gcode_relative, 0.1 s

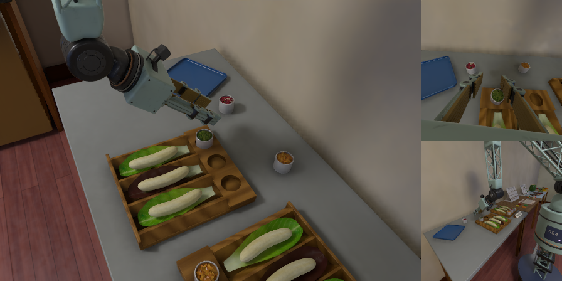R 318 -655 121, -5 -75 -66, -100 9 -3, 57. Base. Camera -254 -345 689, 60 -34 -73, -46 -89 4

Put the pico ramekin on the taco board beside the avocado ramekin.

G91 G1 X19.7 Y-15.1 Z-0.2 A0.2 B0.4 C2.3 S56.7
